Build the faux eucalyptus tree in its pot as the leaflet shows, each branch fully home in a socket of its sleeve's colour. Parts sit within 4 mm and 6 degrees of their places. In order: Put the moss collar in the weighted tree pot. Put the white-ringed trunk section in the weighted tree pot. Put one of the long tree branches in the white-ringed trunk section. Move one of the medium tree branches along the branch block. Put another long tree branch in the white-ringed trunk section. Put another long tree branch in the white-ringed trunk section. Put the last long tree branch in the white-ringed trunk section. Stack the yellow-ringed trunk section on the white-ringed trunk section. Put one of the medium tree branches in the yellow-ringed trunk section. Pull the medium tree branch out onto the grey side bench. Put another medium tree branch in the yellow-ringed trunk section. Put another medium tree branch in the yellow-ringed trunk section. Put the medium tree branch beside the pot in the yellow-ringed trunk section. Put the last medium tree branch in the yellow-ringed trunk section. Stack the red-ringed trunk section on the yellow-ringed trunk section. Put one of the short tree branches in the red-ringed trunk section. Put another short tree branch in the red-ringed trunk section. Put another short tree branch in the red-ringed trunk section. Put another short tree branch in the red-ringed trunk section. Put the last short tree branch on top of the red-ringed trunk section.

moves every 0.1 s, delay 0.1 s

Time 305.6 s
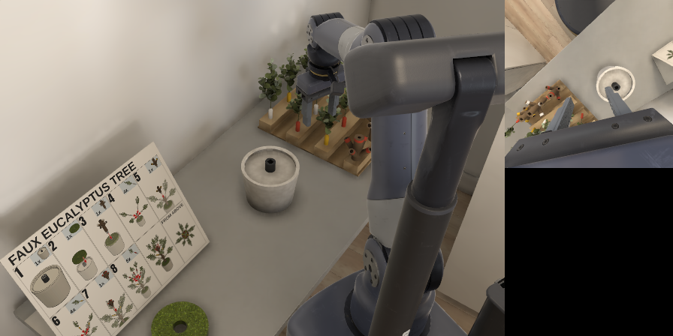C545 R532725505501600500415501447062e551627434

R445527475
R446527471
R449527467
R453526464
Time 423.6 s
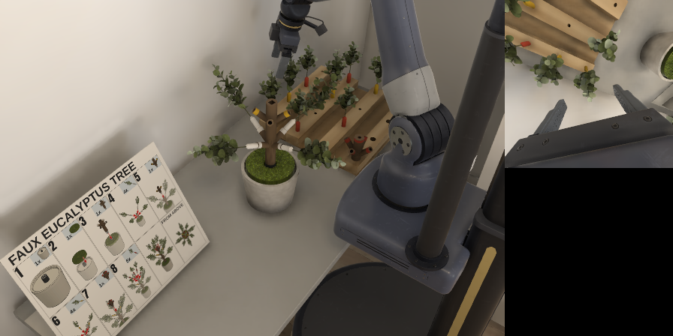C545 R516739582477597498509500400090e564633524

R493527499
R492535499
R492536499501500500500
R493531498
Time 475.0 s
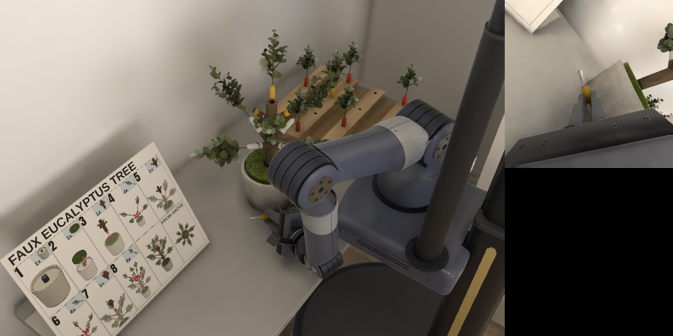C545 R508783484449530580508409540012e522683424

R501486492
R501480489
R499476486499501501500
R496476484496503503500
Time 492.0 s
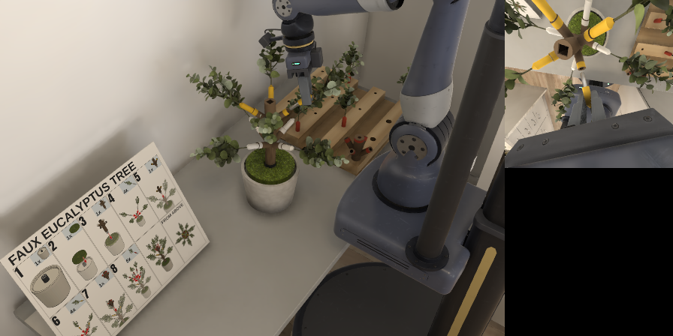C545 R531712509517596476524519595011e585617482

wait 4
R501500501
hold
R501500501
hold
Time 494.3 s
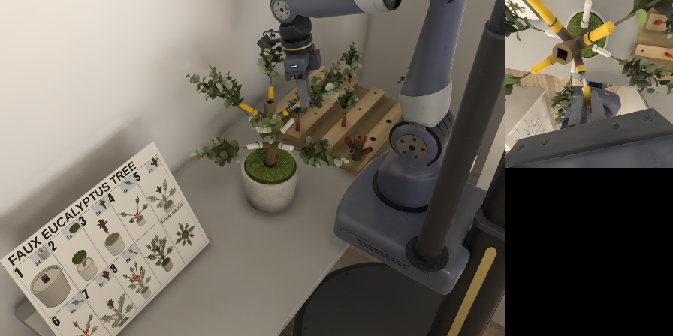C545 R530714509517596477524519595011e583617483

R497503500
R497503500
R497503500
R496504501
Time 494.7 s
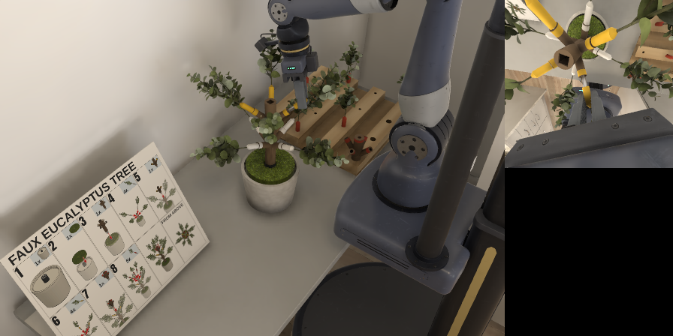C545 R529715509517596477524519595011e582618484

R496504501
R496504500
R496503500
R497503501
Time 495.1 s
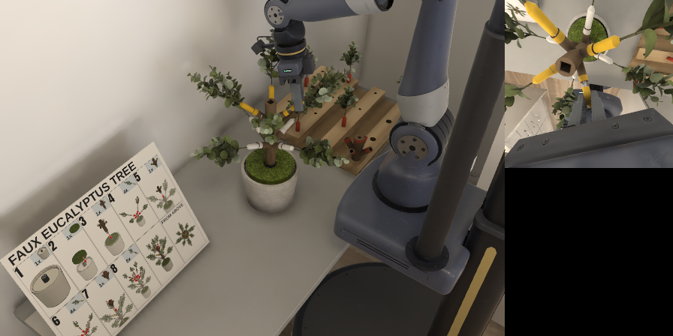C545 R527717509517596477524519595011e579618485

R497503501
R497503500
R498502500
R498502501
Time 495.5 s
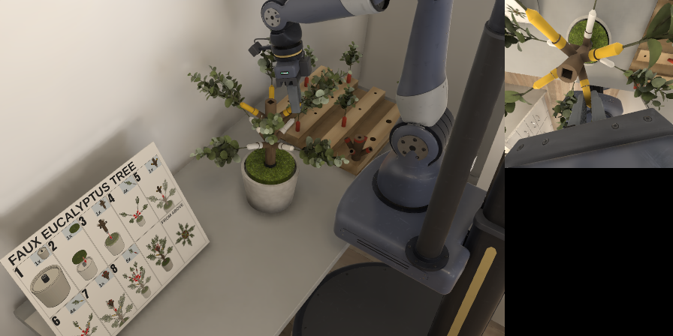C545 R525718509517596477524519595011e578618486

R498502501
R501500500
hold
hold
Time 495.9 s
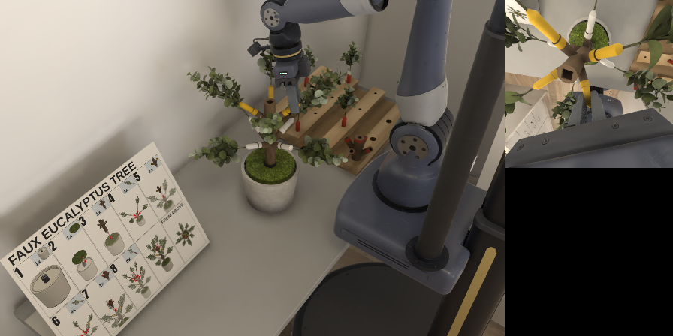C545 R525718509517596477524519595011e577618486

hold
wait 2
R501500500500500500519
hold
hold
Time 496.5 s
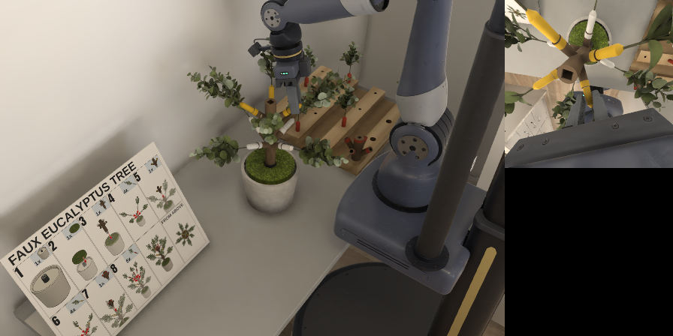C545 R525718509517596477524519595026e578618486

hold
R500499501
R499494502
R499488504500499500516
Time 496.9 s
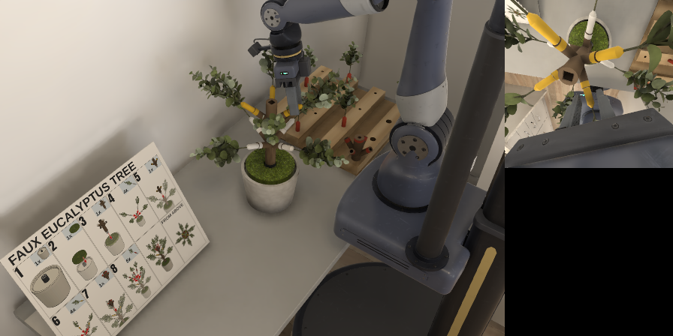C545 R525717510517596477524519595030e578618486

R499474508501496505500
R500461513504493511500
R508456519508486516500
R516461525511479520500
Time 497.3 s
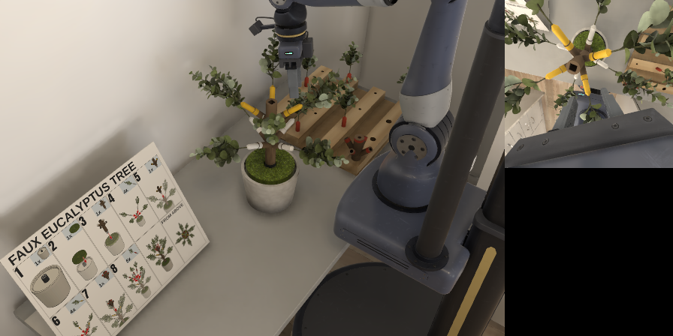C545 R526703515505599484509515598046e589617480

R526480532509473515500
R535503539506469506500
R541521540502467500500
R547527538499466497500
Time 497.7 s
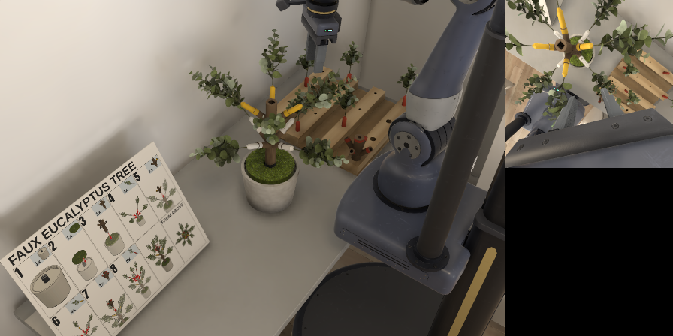C545 R540701530496600493464505593046e595617474

R552529532497466497500
R556529527495465498500
R559529520494464500500
R559528514493464501500
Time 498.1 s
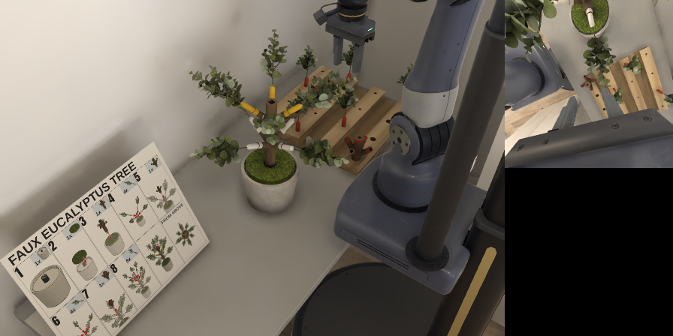C545 R563713542503599486423511563046e590617480

R553531508492465503500
R542533504492468505500
R528538501493472506500
R515543500495475506500
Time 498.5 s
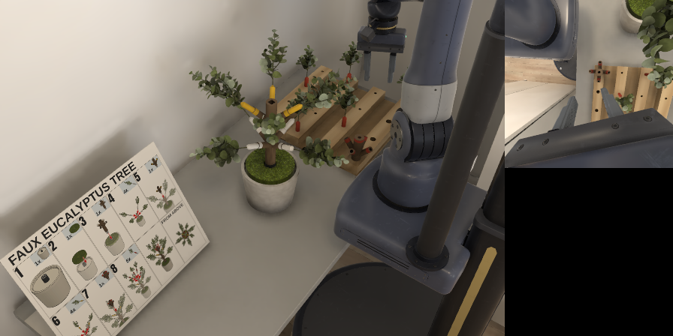C545 R582727544504597477402508519046e589618492

R499548499497480505500
R486552498498484504500
R478550495499488503500
R477544493499492502500
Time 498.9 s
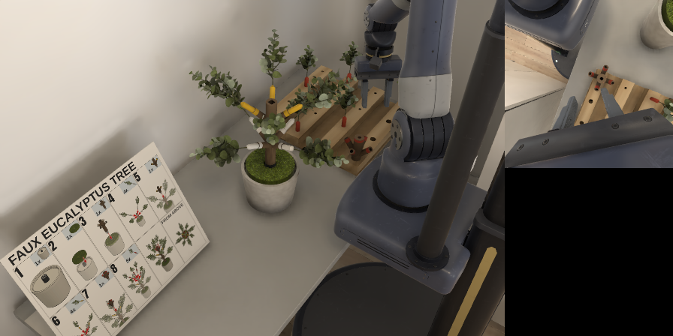C545 R579746544504597474400503495046e586621507

R482534492500494502500
R488524494500496502500
R494513496500498501500
R497506498
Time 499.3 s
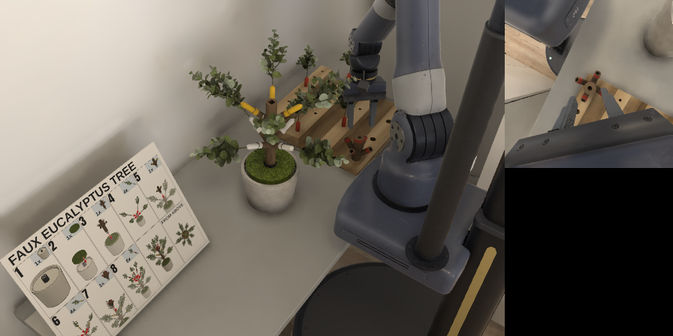C545 R572760541504596474401500486046e579628521

R499502499
hold
hold
R500503499
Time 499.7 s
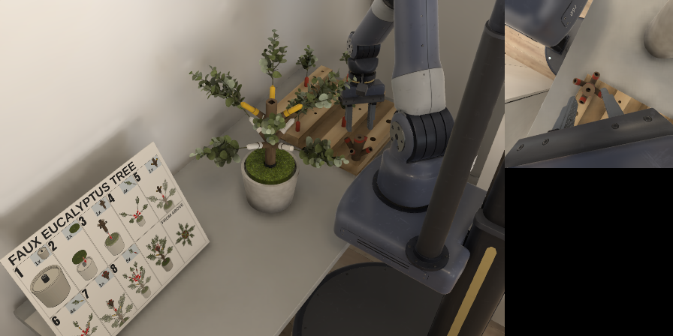C545 R571761541504596474401500486046e579628521

R501509497501500500500
R501516496
R501521495501499500500
R501521494
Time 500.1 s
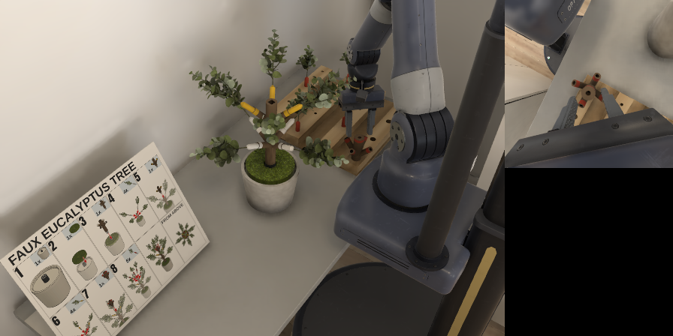C545 R572767539504597475401500486046e577631526

R501518495
R500511497
R500505499501500501460
R500501499501500501460
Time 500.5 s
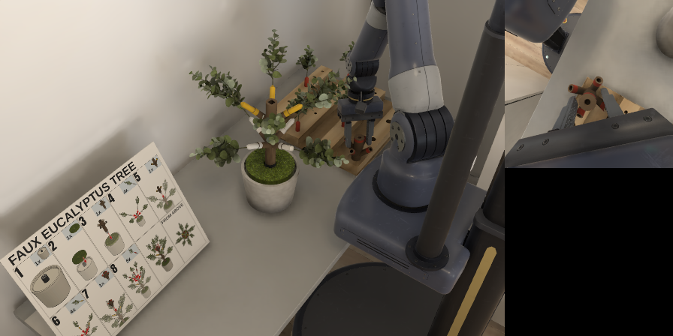C545 R572772538504597475401500485045e576635530

R501500499500500500460
R500500500500500500464
hold
hold
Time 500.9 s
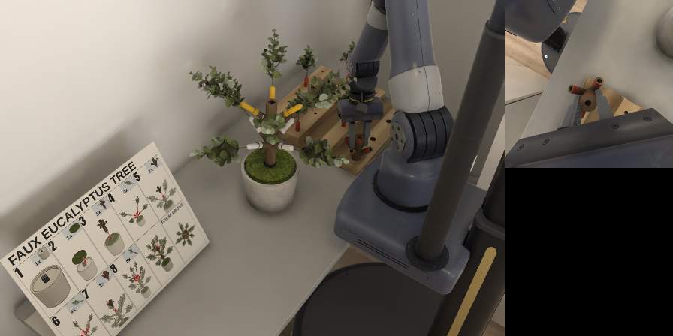C545 R572773538503597475401500485026e576635531

R500499500
R500496500
R501491499
R501483499
R501474501
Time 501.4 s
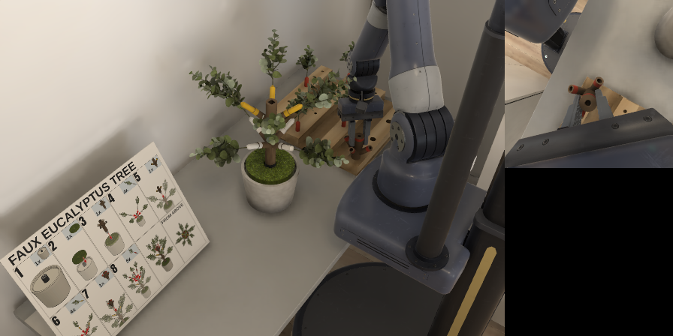C545 R572770538503597476401500485026e577632527

R506464504
R512456509500501500500
R518449511
R521445511500501500500
